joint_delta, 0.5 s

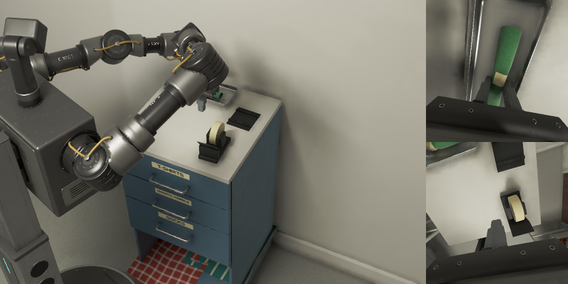R joints 117 10 -118 88 -68 27 -30, 563 -116 151, 0 0 -100, 28 -96 0, 0. L joints 92 -14 -136 26 -61 30 69, 732 94 23, 23 7 -97, -92 -30 -24, 26. Torso joints 728. Base. Camera -454 -1250 1441, 50 53 -69, 71 -70 -2

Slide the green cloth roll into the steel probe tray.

L561541591600445434501514 B500500500
